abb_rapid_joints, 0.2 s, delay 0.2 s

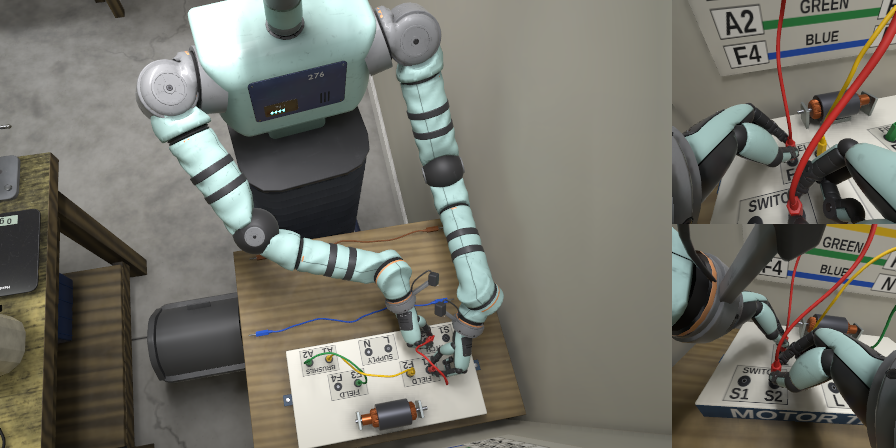R joints 63 -2 -70 52 23 -64 144, 569 145 935, 31 53 -79, 89 -46 4, 0, tips 13 30 104, 17 48 106, 5 37 54. L joints 39 13 -4 60 61 -58 30, 631 134 938, 6 -62 -78, -100 -5 -4, 0, tips 13 -31 104, 13 -49 106, 6 -38 54. Torso joints 360. Base. Camera 629 -111 2032, -33 12 -94, 30 96 2
T_ROB_R: MoveAbsJ [62.9,-1.8,-70.3,52.3,23.2,-64.2,144.2], vmax, fine, tool0;
T_ROB_R: g_MoveTo 0.1;
T_ROB_R: Set_thumb [13.4,30.1,104.2];
T_ROB_R: Set_index [17.2,48.2,105.9];
T_ROB_R: Set_middle [5.4,37.5,54.3];
T_ROB_L: MoveAbsJ [38.8,13.0,-3.8,60.2,60.9,-58.1,29.5], vmax, fine, tool0;
T_ROB_L: g_MoveTo 0.0;
T_ROB_L: Set_thumb [13.2,-31.1,104.5];
T_ROB_L: Set_index [13.0,-49.4,106.4];
T_ROB_L: Set_middle [5.6,-37.8,54.2];
Set_torso [360.0];
Set_base [0.0,0.0,0.0];

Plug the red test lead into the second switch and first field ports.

T_ROB_R: MoveAbsJ [64.6,-2.4,-75.2,48.7,24.7,-61.0,146.7], vmax, fine, tool0;
T_ROB_R: g_MoveTo 0.6;
T_ROB_R: Set_thumb [17.2,61.3,87.4];
T_ROB_R: Set_index [20.7,15.7,85.8];
T_ROB_R: Set_middle [5.4,37.7,53.1];
T_ROB_L: MoveAbsJ [39.2,12.6,-3.7,56.9,61.5,-55.7,26.2], vmax, fine, tool0;
T_ROB_L: Set_thumb [18.1,-65.7,83.9];
T_ROB_L: Set_index [20.7,-14.4,84.7];
T_ROB_L: Set_middle [5.6,-37.8,53.0];
Set_base [-0.2,0.0,0.0];
